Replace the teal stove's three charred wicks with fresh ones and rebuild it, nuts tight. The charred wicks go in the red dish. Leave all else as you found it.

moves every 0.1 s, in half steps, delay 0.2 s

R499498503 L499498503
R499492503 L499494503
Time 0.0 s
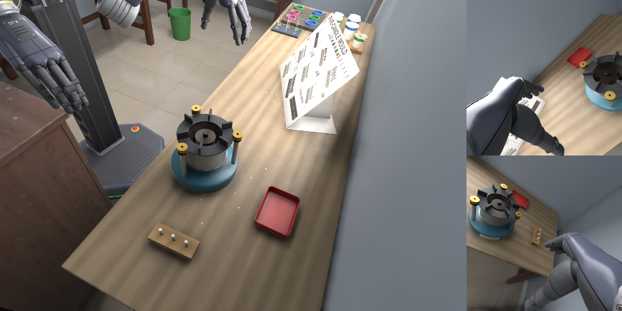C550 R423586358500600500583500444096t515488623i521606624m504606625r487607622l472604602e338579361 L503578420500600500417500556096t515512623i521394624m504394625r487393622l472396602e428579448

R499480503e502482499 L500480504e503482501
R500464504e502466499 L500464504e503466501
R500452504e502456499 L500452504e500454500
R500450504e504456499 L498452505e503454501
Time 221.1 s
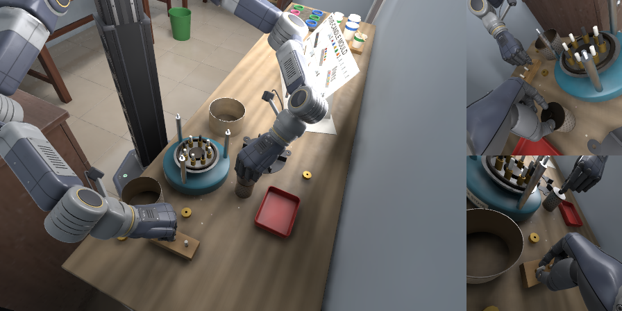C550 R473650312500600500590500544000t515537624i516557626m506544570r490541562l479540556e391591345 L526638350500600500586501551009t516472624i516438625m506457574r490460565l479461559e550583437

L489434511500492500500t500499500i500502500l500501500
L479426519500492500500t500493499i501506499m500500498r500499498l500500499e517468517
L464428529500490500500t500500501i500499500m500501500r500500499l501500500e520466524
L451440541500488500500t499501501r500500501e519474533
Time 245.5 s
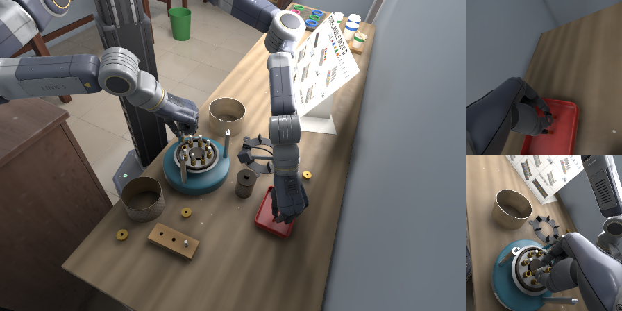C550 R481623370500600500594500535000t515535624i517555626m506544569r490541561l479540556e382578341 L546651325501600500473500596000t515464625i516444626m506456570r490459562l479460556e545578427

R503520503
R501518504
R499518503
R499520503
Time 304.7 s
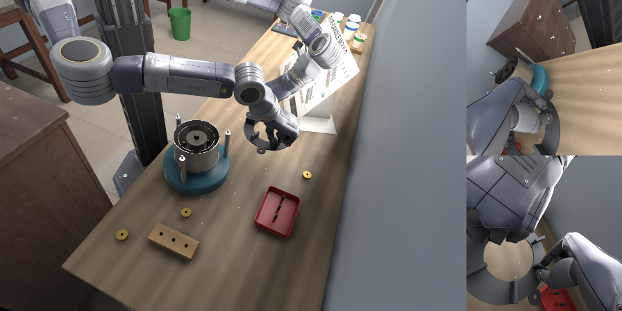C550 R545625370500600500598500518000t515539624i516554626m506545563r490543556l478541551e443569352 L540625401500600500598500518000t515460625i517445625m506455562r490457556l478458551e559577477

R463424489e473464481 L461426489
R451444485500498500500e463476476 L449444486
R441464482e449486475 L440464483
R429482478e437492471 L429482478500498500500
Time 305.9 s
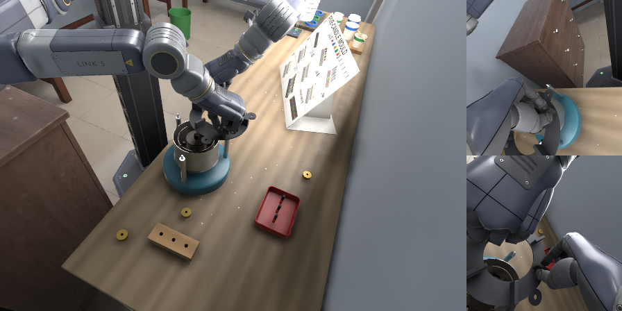C550 R505607357500600500598500519000t515539624i516554626m506545563r490543556l478541551e405560337 L499607387500600500598500519000t515460625i517445625m506455562r490457556l478458551e561566458

R452516487e454516503 L453516489
R474520493e477512502 L472520494
R491524499 L489522500
R499514503 L499514503
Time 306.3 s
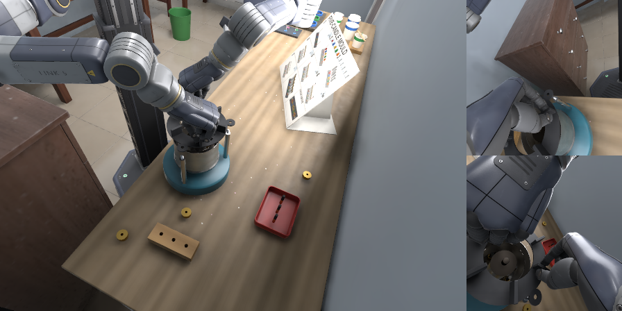C550 R493610353500600500598500519000t515539624i516554626m506545563r490543556l478541551e392563337 L487610383500600500598500520000t515460625i517445625m506455562r490457556l478458551e558567448

hold
R499498503
hold
hold
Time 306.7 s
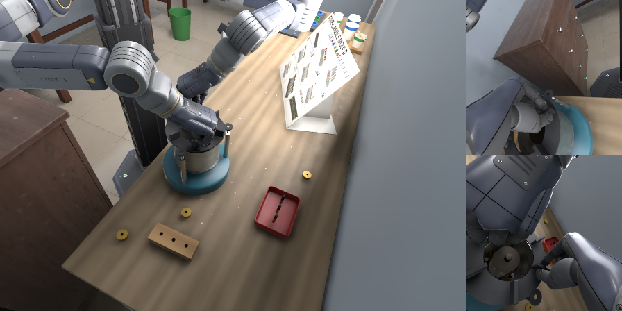C550 R493613353500600500598500519000t515539624i516554626m506545563r490543556l478541551e390564338 L487613383500600500598500520000t515460625i517445625m506455562r490457556l478458551e558569447

hold
R501498502 L501498502
R501498504
hold
R499498503 L499498503
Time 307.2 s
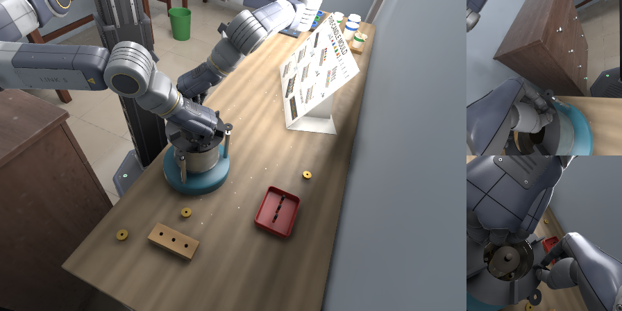C550 R493613353500600500598500519000t515539624i516554626m506545563r490543556l478541551e390565338 L487613383500600500598500520000t515460625i517445625m506455562r490457556l478458551e558569447

hold
L499498503
R499498503 L499500503
R499500503497500499500 L500504504497500499500
R499502503 L500506504
R499504503497500499500 L499504503497502499500
R499504503 L499506503
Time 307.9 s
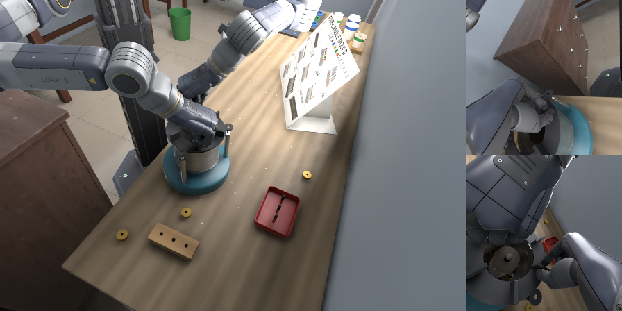C550 R493613353500600499598500519000t515539624i516554626m506545563r490543556l478541551e391565338 L487614383500600500598500520000t515460625i517445625m506455562r490457556l478458551e558569448

R499506503 L499508503
R499508503 L499508503
R499508503 L499508503
R499506503 L499508503
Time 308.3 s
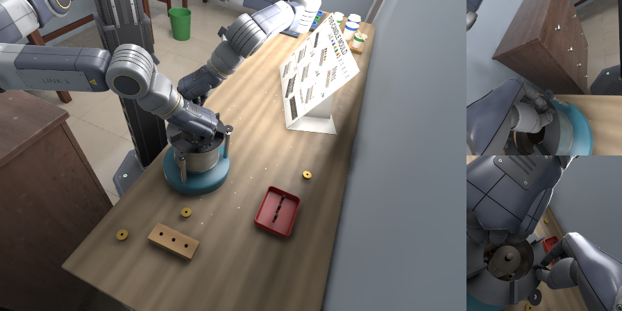C550 R493615353500600498598500519000t515539624i516554626m506545563r490543556l478541551e390565338 L487616383500600498598500519000t516460625i517445625m506455562r490457556l478458551e558570448

R498506501 L499506503
R498508501 L499506503
R501508502 L499508503
R501504502 L499506503
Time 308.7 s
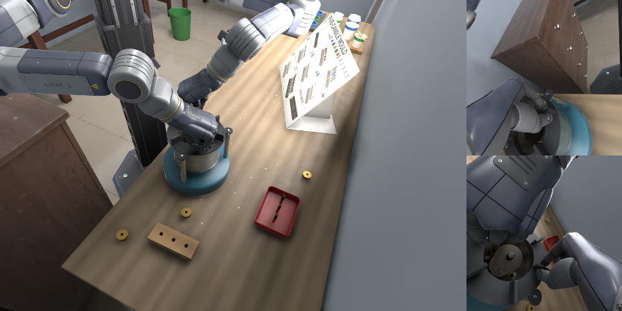C550 R493617353500600499598500519000t515539624i516554626m506545563r490543556l478541551e390567338 L487618383500600498598500519000t516460625i517445625m506455562r490457556l478458551e558572448

hold
hold
R498500501t502517493i503483493 L499500503t502483493i502516493
Rt501506498i501494498 L499500503500498500500t501494498i501506498
Rt500499500i500501500 Lt500501500i500499500
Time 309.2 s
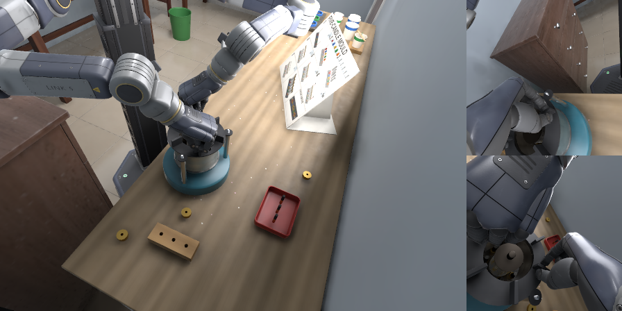C550 R493619353500600498598500519000t515539624i516554626m506545563r490543556l478541551e391568338 L487619383500600498598500519000t515460625i517445625m506455562r490457556l478458551e558572448

Rt500498500i499502500 Lt500502500i500498500
Rt499497500i499503500 Lt500503500i500497500
R499496503t500496500i499504500 L498498501t500504500i500496500
R499480503t500489500i499511499m500499505r500498504l500500503 L498480501t500512500i499489500m500501505r500502504l500501504e500484496
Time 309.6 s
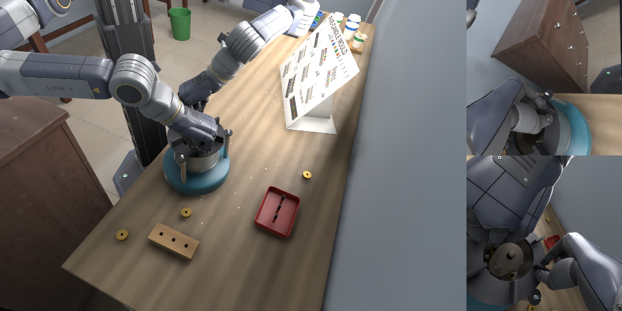C550 R493619353500600498598500519000t516537625i517556626m506545563r490543556l478541551e390568338 L487619384500600498598500520000t515462625i516443626m506455562r490457556l478458551e558573449

R499462503t500487500i499514499m500499504r500499504l500499503 L498460501t500515500i499487500m500501504l500501503
R498446501500498500500m500499507r500498507l501498506 L501448502i499491500m500501507r500502506l501502505
R497440497500496500500e499472498 L507446502500496500500m500500504l501501502
R493450481500494500500m500500506r500500503l500500503e497476499 L526456496500486500500m500500506r500500504l500500502
